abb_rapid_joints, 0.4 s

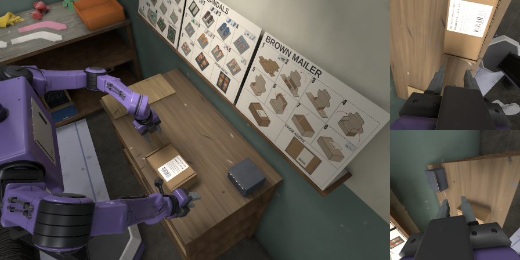R joints 144 40 -5 124 -24 24 50, 520 -316 977, 69 17 -71, -69 -16 -71, 30. L joints 63 17 111 99 -75 -133 44, 478 8 1002, 16 5 -99, -96 -23 -16, 47. Torso joints 835. Base. Camera 375 -688 1884, 24 57 -78, 92 -40 -1
T_ROB_R: MoveAbsJ [144.2,40.3,-5.3,124.0,-23.8,24.4,50.2], vmax, fine, tool0;
T_ROB_R: g_MoveTo 30.3;
T_ROB_L: MoveAbsJ [63.2,17.0,111.0,99.2,-74.9,-133.0,44.2], vmax, fine, tool0;
T_ROB_L: g_MoveTo 47.4;
Set_torso [835.0];
Set_base [0.0,0.0,0.0];

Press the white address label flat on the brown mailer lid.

T_ROB_R: MoveAbsJ [144.2,40.5,-5.4,123.9,-23.9,24.2,50.3], vmax, fine, tool0;
T_ROB_L: MoveAbsJ [63.7,-4.4,112.3,64.8,-93.9,-118.4,23.9], vmax, fine, tool0;
T_ROB_L: g_MoveTo 34.4;
